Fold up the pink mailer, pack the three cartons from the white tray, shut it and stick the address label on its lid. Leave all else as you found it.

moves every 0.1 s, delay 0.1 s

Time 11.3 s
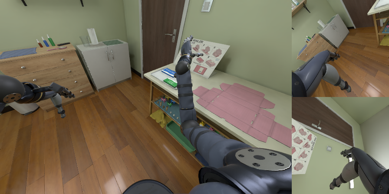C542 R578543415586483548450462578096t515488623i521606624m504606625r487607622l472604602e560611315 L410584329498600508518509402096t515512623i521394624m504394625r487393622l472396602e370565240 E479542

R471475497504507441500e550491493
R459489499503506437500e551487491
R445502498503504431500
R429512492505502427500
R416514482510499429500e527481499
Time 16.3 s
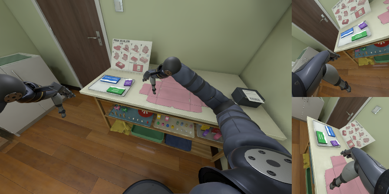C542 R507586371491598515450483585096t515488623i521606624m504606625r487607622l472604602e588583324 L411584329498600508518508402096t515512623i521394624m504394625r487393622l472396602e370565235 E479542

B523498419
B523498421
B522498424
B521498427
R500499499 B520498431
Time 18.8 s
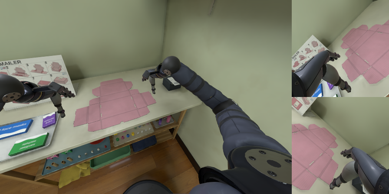C542 R506586371491598515450483585096t515488623i521606624m504606625r487607622l472604602e590584323 L410583329498600508518509402096t515512623i521394624m504394625r487393622l472396602e370566240 E479542

R500475500e499478501 L500475500e500478501
R500478500e500479500 L500477500e500479501
R500478500e500479500 L500478500e500479500
R500478500e500479500 L500478500e500478500
R500478500e500479500 L500478500e500478500
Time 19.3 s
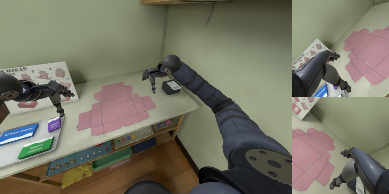C542 R506584371491598515450483585096t515488623i521606624m504606625r487607622l472604602e589584324 L410582329498600508518508402096t515512623i521394624m504394625r487393622l472396602e370566240 E479542

R500479500e500479500 L500479500e500479500
R500481500e501480499 L500480500e500480500
R500479500e501479500 L500478500e500479500
R500480499e500480500 L500480499e500479500
R500480499e500480500 L500481499e500480499
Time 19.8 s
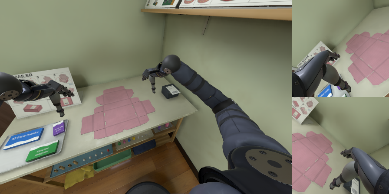C542 R506584371491598515450483585096t515488623i521606624m504606625r487607622l472604602e589583324 L410582329498600508518509402096t515512623i521394624m504394625r487393622l472396602e370566240 E479542

R500480500e500480499 L500481500e500480500
R500478500e500478500 L500478500e500478500
R500478500e500478500 L500478500e500478500
R500478500e500478500 L500478500e500478500
R500480500e501479499 L500479500e500479500
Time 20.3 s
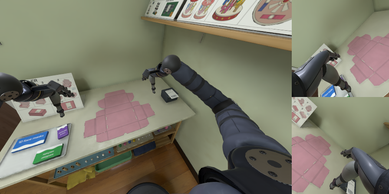C542 R506584371491598515450483585096t515488623i521606624m504606625r487607622l472604602e589584324 L410582329498600508518508402096t515512623i521394624m504394625r487393622l472396602e370566240 E479542

R500483500e502480498 L500483500e500480499
R500488500e502485498 L500489500e500485498
L500494500e499492498
R501499500 Le499498499
L500499500
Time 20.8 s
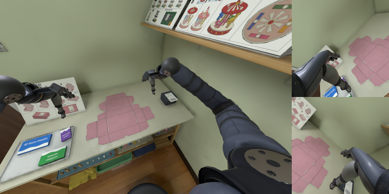C542 R506587371491598515450483585096t515488623i521606624m504606625r487607622l472604602e590583323 L410584329498600508518509402096t515512623i521394624m504394625r487393622l472396602e370565240 E479542

R500498500
hold
hold
E510505
E534516
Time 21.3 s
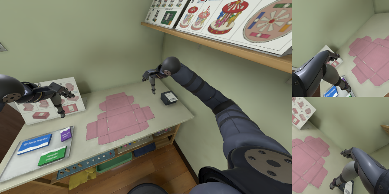C542 R506586371491598515450483585096t515488623i521606624m504606625r487607622l472604602e590583323 L410584329498600508518509402096t515512623i521394624m504394625r487393622l472396602e370565240 E479542

E561529
E577536
E569533
E544521
hold
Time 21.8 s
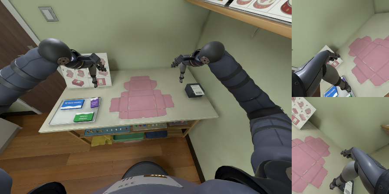C551 R550583364496598517479483596096t515488623i521606624m504606625r487607622l472604602e615580293 L446581354501600509487509401096t515512623i521394624m504394625r487393622l472396602e379562282 E497551

hold
hold
hold
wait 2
R500519508498501500500 L501520508499498500500
R499539515496503499500 L502540517497496501500
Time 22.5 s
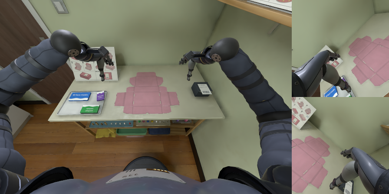C552 R555583363497598517483483597096t515488623i521606624m504606625r487607622l472604602e617580288 L451581358501600509483509402096t515512623i521394624m504394625r487393622l472396602e382562288 E500552

R498547519495503498500 L502549521496496501500
R498546520495503499500 L502548522497496501500
R499545518495503499500 L502547520498496501500
R499545517495504499500 L502546518498496501500
R499545517496504499500 L502546519497496501500
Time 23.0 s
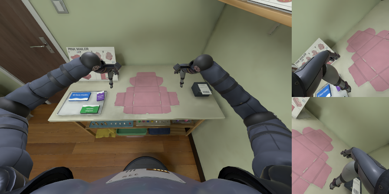C552 R555609372500600507489493599096t515488623i521606624m504606625r487607622l472604602e612588289 L452607368499600502490502401096t515512623i521394624m504394625r487393622l472396602e388572292 E500552

R499545518496503498500 L503547520497496501500e517515510
R499546518495503498500 L503548520497496501500e518514510
R499545518495503499500 L502547520498496501500
R498543516496503499500 L502545519498496501500
R499542514497503499500e482507507 L502544516498496501500
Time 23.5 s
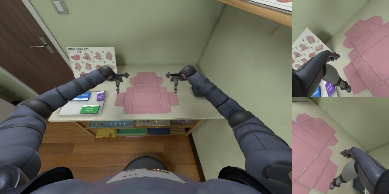C552 R554634382502600497495503600096t515488623i521606624m504606625r487607622l472604602e602595292 L454633379497600495498495400096t515512623i521394624m504394625r487393622l472396602e397581297 E500552

R499546511498502499500 L501547512499497501500
R500546508499501499500 L500547509500498501500
R500530503 L500531504
R500509500500501500500
R500500499
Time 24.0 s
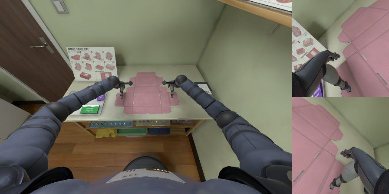C552 R554654386504600493497507600096t515488623i521606624m504606625r487607622l472604602e593600294 L454655383496600493502493400096t515512623i521394624m504394625r487393622l472396602e408590299 E500552

L500498499500500500500
hold
hold
hold
hold
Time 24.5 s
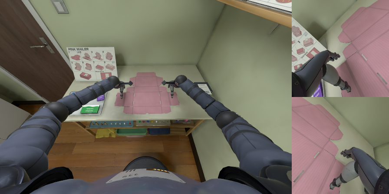C552 R554654386504600493498507600096t515488623i521606624m504606625r487607622l472604602e593600294 L454654384496600493502493400096t515512623i521394624m504394625r487393622l472396602e408590299 E500552

L501499500
hold
hold
hold
R500506500 L500506500
R500513500 L500513500
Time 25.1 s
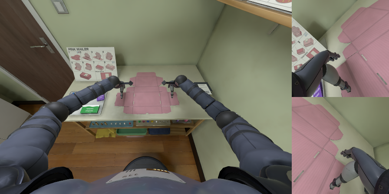C552 R554654386504600493498507600096t515488623i521606624m504606625r487607622l472604602e593600294 L454654384496600493502493400096t515512623i521394624m504394625r487393622l472396602e408590299 E500552

R500516500 L500516499
R500516500 L500516500
R500515500 L500516500
R500514500 L500514499
R500509500 L500508499
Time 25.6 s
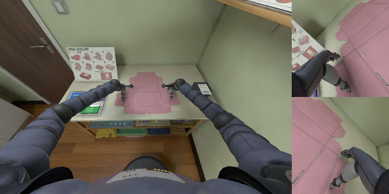C552 R554662386504600493498507600096t515488623i521606624m504606625r487607622l472604602e590602294 L454662384496600493502493400096t515512623i521394624m504394625r487393622l472396602e410593299 E500552

L500503500
hold
hold
R500502499 L500501499
R500502495 L499501496e495497499
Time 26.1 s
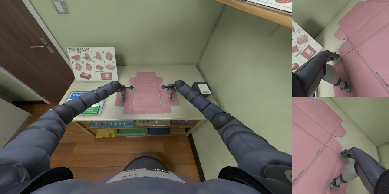C552 R554664386504600494498506600096t515488623i521606624m504606625r487607622l472604602e590603294 L454664384496600493502493400096t515512623i521394624m504394625r487393622l472396602e411594299 E500552

R497502482 L497501483
R494502469 L494500470
R494501462m501497501 L492500462m500502501
R493501460m501496501e520506479 L492500462m500502501
R493502461e518504481 L493501464m500501500
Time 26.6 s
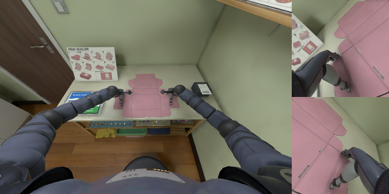C552 R552664373504600494498506600096t515488623i521607624m504608625r487607622l472604602e596606287 L452664371496600494502494400096t515512623i521394624m504393625r487393622l472396602e402594293 E500552

R493502463m500497501 L493501464
R493502462 L493501463
R492502461 L492501463e480495481
R493502461i500499501 L492500463
R493500464m500496501 L493499466
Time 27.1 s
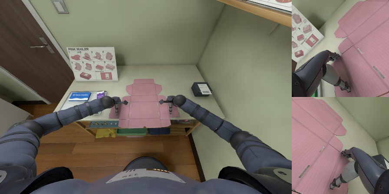C552 R548664353503600495498505600096t515488623i521606624m504607625r487607622l472604602e604609276 L448664351496600494502494400096t515512623i521394624m504393625r487393622l472396602e390594281 E500552

R496490478 L496488481i500501500
R499478494 L499477497
R500471504m500501500 L501471505
R500472504m500502499 L501473504i500499500
R500483502i500502499m500502499 L500483502
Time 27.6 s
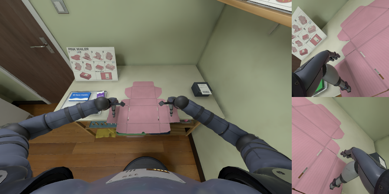C552 R546654346504600493498507600096t515488623i521604625m504605626r487607622l472604602e607608272 L446654344496600493502493400096t515512623i521395624m504394625r487393622l472396602e384590276 E500552

hold
hold
R500500500
hold
hold
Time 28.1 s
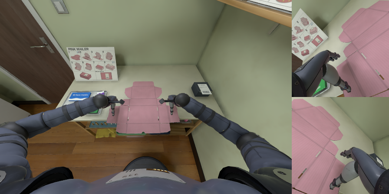C552 R546651347504600493498507600096t515488623i521602625m504606625r487607622l472604602e608607274 L446651345496600493502493400096t515512623i521394624m504394625r487393622l472396602e383588276 E500552

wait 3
Rt505503501i501506498m500501500
Rt533524502i502517493m500508499r500503499
Rt556554489i503526487m500522495r499512496l498504497
Rt551579469i504530480m500535486r497524488l494507495
Rt514586454i504526478m500531484r496527484l491513489
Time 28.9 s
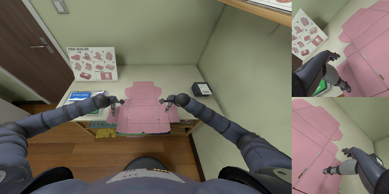C552 R546651347504600493498507600083t564525619i523623616m504623622r487616619l471606601e608607274 L446651345496600493502493400096t515512623i521394624m504394625r487393622l472396602e383588277 E500552

Rt485562463i503515486m500518487r497518487l491515486
Rm500510491r498510492l494511490
Rt487511495i501503496m500507493r499508492l497506493
Rt493504499
R490503495502498500500l499502497 L499499502500500498500t500492501i500508501m500509500r500508500l500506503
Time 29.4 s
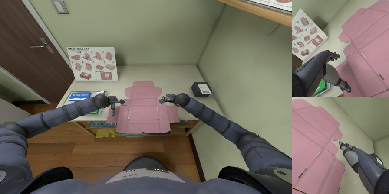C552 R546651347504600493498507600031t559602576i527642599m504652603r483643600l461620589e608607274 L446651345496600493502493400096t515512623i521394624m504394625r487393622l472396602e383588277 E500552

R472509487506496500500t497502499i500501498l499503497e491510497 L496496506499501493500t500489501i500512501m500512500r500512500l500509505
R459512481508495501500i500502497 L493494509498501490500t500487501i500513501m500512500r500512500
R455513479509495501500 L492493510498500489500t500487500i500512500m500512500r500512500l501506503
R455514479509495501500t501500499i500503497 L493493510498500489500t500488500i500512500m500512500r500512500l501509503
R456514479508495501500 L493492510499500490500t500489500i500510500m500512500r500512500l500511502
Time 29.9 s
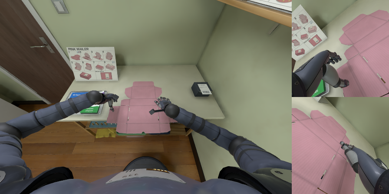C552 R529657339503600506490495599028t556604575i527641600m504653602r483645598l460623585e602613271 L444649348511599490500490401068t515495624i521413626m504411625r488411622l472406608e381585275 E500552

R457514479508495501500t500500499i500503497e476517492 L494492510499500490500t500491500i500503500m500502500r500506500l500508501
R457514480509494501500t499500500i500502498e475516492 L494493509498501489500t500499500i500502500m500502500l500499499
R456514480509494501500e473516491 L493494509498501489500t500494500i500505500m500503500r500501500l500502499
R456513479509495501500e472515490 L493494509498500489500t501482497i500512499m500508499
R459514480509495501500e473513490 L493496510496500487500t500497500i500502500m500501500l500503500
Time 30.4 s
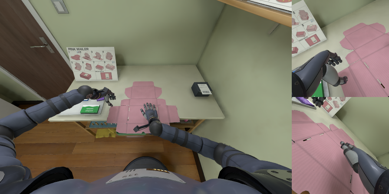C552 R504664328500598522481478596030t555604574i527645596m504653602r483645598l460623585e587623266 L441645354530594486496487401047t515484624i521422626m504420625r488419622l473417609e378582273 E500552

R464515483508495501500i500499500 L493498510494500484500t500506500i500496500m500499500r500501500
R474514489507497501500 L494500510493499483500
R486512495506499501500i500499501 L495502509492499483500
R495511499505499502500 L496504508491499482500
R500512501504500502500 L497505508489499481500
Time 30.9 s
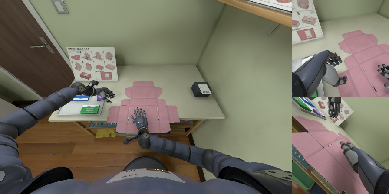C552 R490671323496594535476465590030t555604574i527644596m504653602r483645598l460623585e576629261 L439644358557579476492476403049t515485624i521421625m504421625r488420622l473418609e379583274 E500552

R501513502504500501500 L497506508488499480500
R500512502505500501500 L497507508488499479500
R500512501505500501500 L496507508488499478500
R500512501505500502500 L496508508488499478500
R500511503507500502500 L498506505491499483500
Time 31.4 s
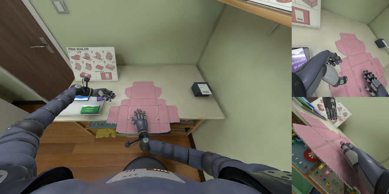C552 R490678324494590543477457587030t555604574i527643597m504653602r483645598l460623585e575630259 L438646362582543463480461410049t515485624i521421625m504421625r488420622l473418609e389593281 E500552

R500510506512500502500 L500503502496499492500
R499509507517500502500e492501501
R499510507518500501500t499500500
R499510508518500501500
R499508508517500501500
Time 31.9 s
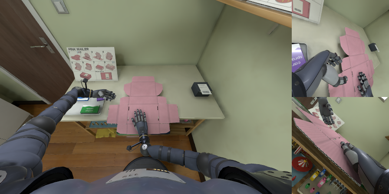C552 R489682328491575566479434572029t554604574i527644596m504654602r483645598l460623585e571631258 L438647363587532462477458412049t515485624i521421625m504421625r488420622l473418609e396596286 E500552

R500508509517500500500t501500501
R500507509517500499500t502499501
R501506508513500499500t501500501r500499501 L507500501
R501505505506500499500t503498501i501498502m501498502 L521500501e498500499
L532501501
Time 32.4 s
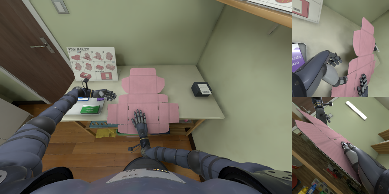C552 R488683333489553584480416550030t553605574i526645595m503655600r482646596l460623585e562631261 L440647363587532462477458412049t515485624i521421625m504421625r488420622l473418609e396596286 E500552

Rt504498501m502498503 L534500502
Rt503498502i501498502m502498503r500498502 L534501501
Rt503498502i501498503 L533501501
Rt503498502 L533501501
Rr501499502 L534501502
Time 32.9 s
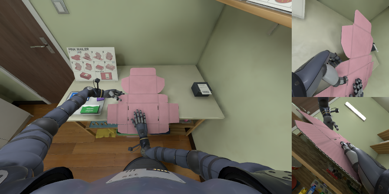C552 R488683333489552584480415550030t555604574i526644596m504654601r482645597l460623585e561631261 L459647364587532462477458412049t515485624i521421625m504421625r488420622l473418609e398598286 E500552

Rt503498501i501499501m501498502 L527501501
L512501501
R502505503i501499501r501500500
Ri501498502
hold
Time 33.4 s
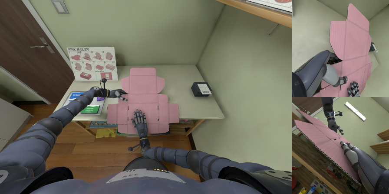C552 R488683333489552585480415550030t555604574i527644596m505654601r483646597l460623585e561631261 L468647364587532462477458412049t515485624i521421625m504421625r488420622l473418609e401600287 E500552

hold
Rm500497502r500499500
Ri500498502 L499501502
Rr500498502
Rm500499501r500497503
Rr499498502
Rm500500501r499498503
R502504502498501498500r500499502 L500500501
